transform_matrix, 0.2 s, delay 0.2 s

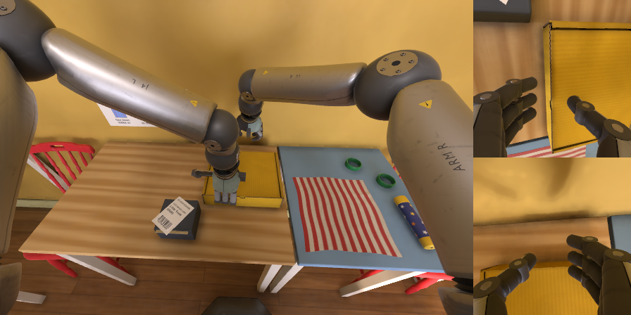R 739 -25 154, 47 0 -88, -1 -100 -1, 40, tips 0 -30 145, 23 27 147, 0 28 146, -23 28 146. L 473 37 129, 23 -1 -97, 97 -11 23, 39, tips 0 29 145, 23 -28 147, 0 -28 147, -23 -28 147. Base. Head 2 46. Camera 137 2 633, 69 2 -72, 3 -100 0
right matrix: 0.885 -0.009 0.466 0.739 -0.013 -1.000 0.004 -0.025 0.466 -0.009 -0.885 0.154; gripper: 0.040; thumb: 0.000 -0.030 0.145; index: 0.023 0.027 0.147; middle: 0.000 0.028 0.146; ring: -0.023 0.028 0.146
left matrix: 0.110 0.966 0.234 0.473 0.994 -0.110 -0.015 0.037 0.011 0.234 -0.972 0.129; gripper: 0.039; thumb: 0.000 0.029 0.145; index: 0.023 -0.028 0.147; middle: 0.000 -0.028 0.147; ring: -0.023 -0.028 0.147
base: 0.000 0.000 0.000
head: 0.030 0.801

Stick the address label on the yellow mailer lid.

right matrix: 0.885 -0.009 0.466 0.739 -0.012 -1.000 0.004 -0.024 0.466 -0.009 -0.885 0.154; gripper: 0.041; index: 0.023 0.028 0.147
left matrix: 0.327 0.938 0.110 0.442 0.945 -0.325 -0.035 0.120 0.003 0.116 -0.993 0.138; index: 0.023 -0.027 0.147; middle: 0.000 -0.027 0.147
head: 0.029 0.802
